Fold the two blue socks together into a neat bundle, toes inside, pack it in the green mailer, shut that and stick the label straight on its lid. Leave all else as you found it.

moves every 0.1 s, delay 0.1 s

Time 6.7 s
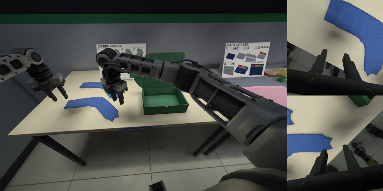C542 R469587335500600500585500447037e541542316 L393587341500600500592500540038e397532270

B532502568
B533502571
B535502575
B537503578
L499500500 B538503580
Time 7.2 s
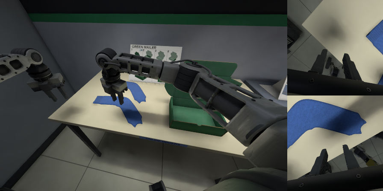C542 R469587335500600500585500447037e542542316 L393587341500600500591500541038e397532270

B538503581
R500500499 B539503582
B539503583
B539503584
L500500499 B539503583
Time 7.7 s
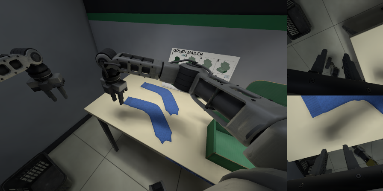C542 R469587335500600500585500447037e542542315 L393588341500600500591500541038e398532270

B538503582
B537503580
B537503578
B536502575
B534502572
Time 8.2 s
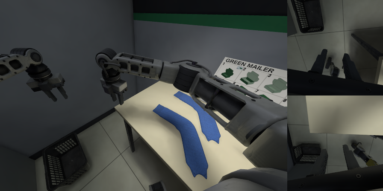C542 R469587335500600500585500447037e542542316 L393587341500600500591500541038e397532270

B532502569
B530502565
L500500500 B528502560
B526501554
B523501549
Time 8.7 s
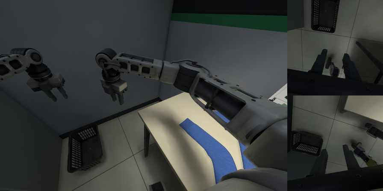C542 R469587335500600500585500447037e541542317 L393588341500600500591500541038e397532269

B521501544
L500500500 B518501538
L500500501 B515500532
R501500500 B512500525
L502499500 B509500519
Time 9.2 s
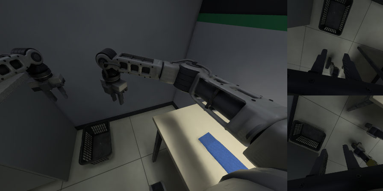C542 R469587335500600500585500447037e540542318 L393588341500600500591500541038e396532269

R501500500 B505500512
R501500500500501500500 L501500500500501500500 B502500505
B501500499
B500500493
L500500501 B500500487
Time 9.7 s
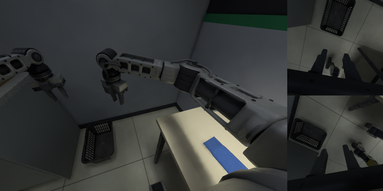C542 R469587335500600500585500447037e539542319 L393587341500600500592500540038e395532269

B500500480
B500500474
R501500501 L501500501 B500500469
B500500463
B499500458
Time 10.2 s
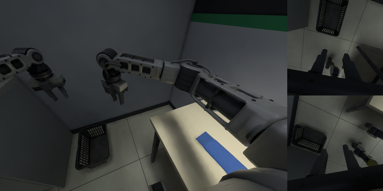C542 R470587336500600500584500446037e538542319 L393587342500600500592500540038e395532268

B499500452
B499500447
B500500443
B500500439
L501500501 B500500435
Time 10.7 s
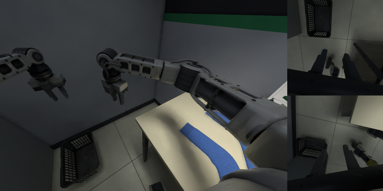C542 R470587336500600500584500447037e537542320 L393587342500600500592500540038e395532267

R501500500 B499500431
B499500427
B499500424
B499500422
B499500420
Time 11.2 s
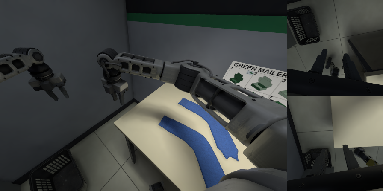C542 R470587336500600500584500447037e536542320 L394587342500600500592500540038e395532266

B499500419
B500500417
B500500416
B499500416
B499500416
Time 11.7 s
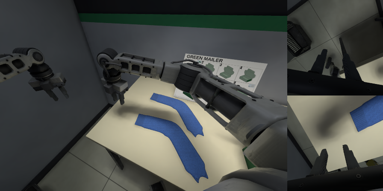C542 R470587336500600500584500447037e536542320 L394588342500600500592500540038e395532266

B499500416
B499500417
B499500419
B499500421
B499500423
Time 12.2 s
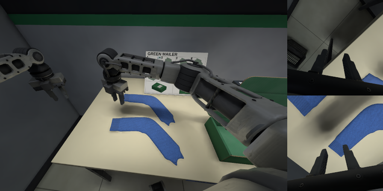C542 R470587336500600500584500447037e536542320 L394587342500600500592500540038e395532266

B500500425
B500501429
B499501432
B499500436
B499499440
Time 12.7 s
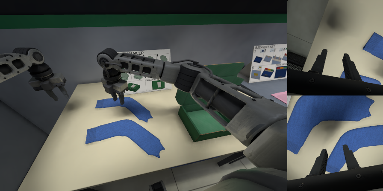C542 R470587336500600500584500447037e537542320 L394588342500600500592500540038e395532267

R500500500 L500500500 B500500445
B500500449
L499500499 B500500454
B499500459
B499500465
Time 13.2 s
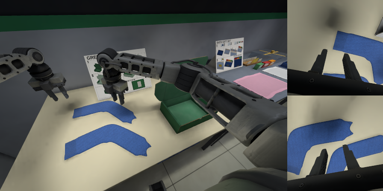C542 R470587335500600500585500447037e538542319 L393587342500600500592500540038e395532268

B500500471
R499500500 L499500500 B500500477
B500500482
R499500499 L499500499 B500500488
hold
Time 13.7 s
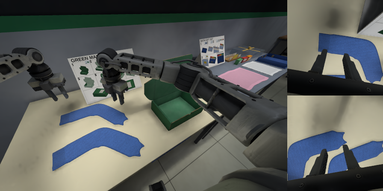C542 R470587335500600500584500446037e539542319 L393587342500600500592500540038e396532269

hold
hold
hold
hold
R497515498500499500500 L497515494500498500500
R493529495500498500500 L494529488500497500500
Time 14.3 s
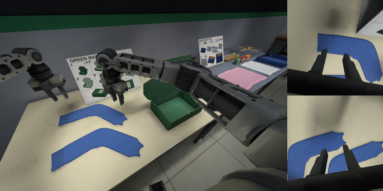C542 R469587335500600500585500447037e539542319 L393587341500600500592500540038e396532269

R491536494500497500500 L491537485500496500500
R491537494500497500500 L492537485500496500500
R492537494500497500500 L494537485500496500500
R493536495500497501500 L494535487500497500500
R496532497 L496531492
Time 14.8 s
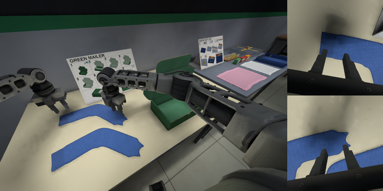C542 R465606332501600500587499451037e535550316 L390606334500600500589500546038e390541262

R499527499 L499526497e502509500
R500520500 L500521500e504506504
R500515500 L500515501
R500508500 L500508500
hold
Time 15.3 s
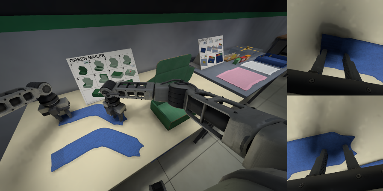C542 R464619332500600500588500452037e534556314 L388619332500600500588500547038e391546262

hold
R500504500500500499497 L500504500499499500497
R499503501500500499490 L501503501499499500490
R497503502 L503503501500500500490
R496503502500500500490 L504503502500501499490
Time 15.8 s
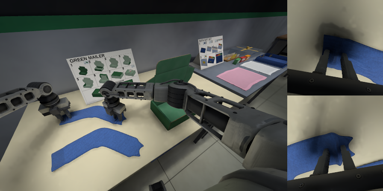C542 R464619332500600500588500452027e533556314 L388619332500600500588500548028e391546263

R496503502 L505503502
R496503503499500500493 L505503503500500500491
R495503503 L505503503
R496503503500500500495 L505503503500500500495
R496503503500500500495 L506503503
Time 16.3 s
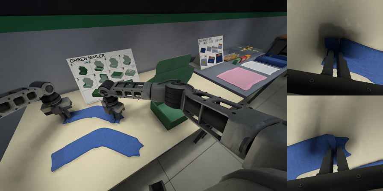C542 R461619333500600500588500452010e530556313 L390619333500600500588500548009e392546264

R496502503 L505503502
R497500502 L503501501
R499496500 L502496500
R502482496500500500490 L503483496500500499490
R504468492 L504468492
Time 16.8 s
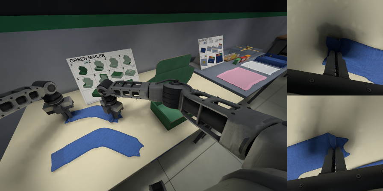C542 R460618334500600500588500452004e529555313 L393618334500600500588500548004e392546264

R505462490 L505462490
R505465490 L505465491
R503479494 L503479494
L501493497
L500500500
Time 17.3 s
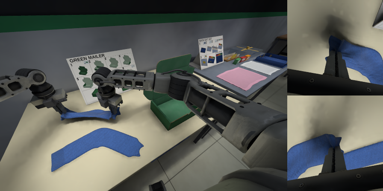C542 R462602329500600500588500452004e533548316 L395602330500600501588499548003e387539258

hold
hold
hold
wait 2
R511498490500498500500 L511498485499498501500e493495490
R523495479500495500500e526506505 L523496469499496501500e485493477
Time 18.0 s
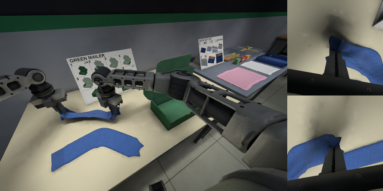C542 R462602329500600500588500452004e533548316 L395602330501600500588499548003e387539258

R530494473500494500500 L529494459500495500500e482496470
R531495472500494499500 L531494457500494499500e485496473
R529497470500494499500 L529497456499494500500
R527502468500494500500 L526501456499495500500
R520509468499496500500 L518508459
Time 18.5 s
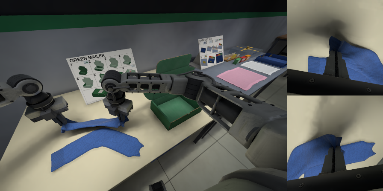C542 R477599315500600501592500462004e549551318 L409599309499600500583501556003e379536244

R513516468 L511515463
R509520470 L505520467499499500500
R508521473 L501521471
R507520477 L499520475
R506520481 L499520480
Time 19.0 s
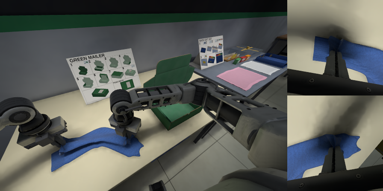C542 R484607299500600500594500465004e554557317 L415607290499600499581501558003e375539232

R501520490 L501520490
R497519498500499500510 L503519499500500500510
R498514501500499500506 L501514502500500500506
R501508500500500500508 L498508499500500500515
R505503499 L497503497
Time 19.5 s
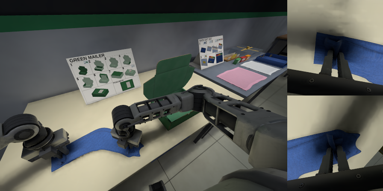C542 R485617294500600500594500465009e554562314 L415617285499600499581501558009e375542229

R507501498500500500512 L495501496500500500520
R507501498 L494501496
R507500498500500500507 L494499496500500500504
R507493498 L494492496
R507486497501500501521 L492483495
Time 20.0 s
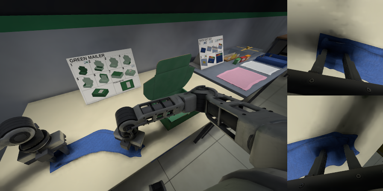C542 R488618293500600500594501465041e557562314 L413618283500600499581501558037e374541226

R509483496502500504500 L488475491
R512486496502500506500 L484472489
R508492497501500505500 L489482492
L496494497
R500500500
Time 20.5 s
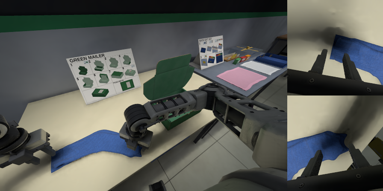C542 R493611291493600503594508465062e564560315 L407606279499600500581501558038e373537217

hold
R501502500
R503511500501497500500
R504520499501494500500
R503519499500495500500
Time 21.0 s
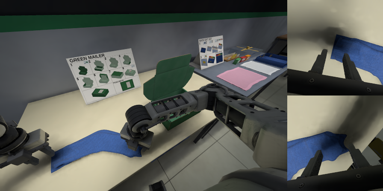C542 R493613291492600503594508467062e565560314 L407606278499600499581501558038e373537217

R500512500500498500487
R497506501
R494502501500500500472
R492502502
R492501503500500500490
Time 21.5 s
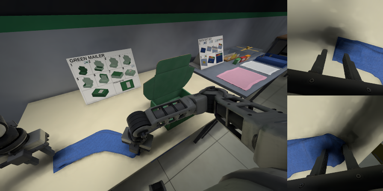C542 R493619291492600503595508471034e565563313 L406606278499600499581501558038e373537217

R492501503500500500490
R493501502500500499490
R492501502500500499490
R492501502500500500493
R494500502500501500493
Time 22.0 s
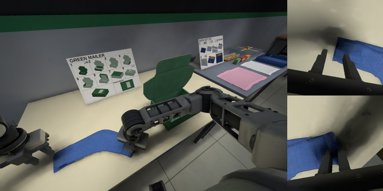C542 R489618292493600503596508472014e561563314 L407606278499600499581501558038e373537217

R496498502499501499500
R496493502498500494500
R494486502497500489500
R485477505496500485500 L500500500
R474472508495500483500e446477503
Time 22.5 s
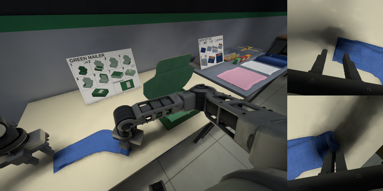C542 R486615293501600500596499471005e554561315 L407606278499600499581501558038e373537217

R463478510496500488500e445474499
R457489512e454481494
R459505512502500505500
R465517511504500512504
R477521508504500513500
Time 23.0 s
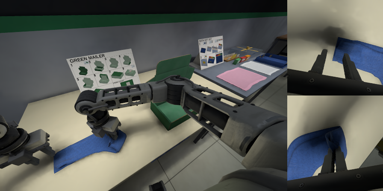C542 R467608299515599496594484471005e529552314 L407607278499600499581501558038e373537217

R486518505503500511517
R489512504
R489505504501500503504
R485501505
R482498506
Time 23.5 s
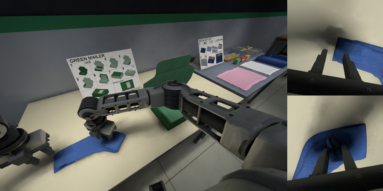C542 R457615302501600500596499471030e528556312 L407607278499600499581501558038e373537217

R483490505
R489481504500498500504
R508479504500489500500
R526481505500480500505
R538488507500474500500
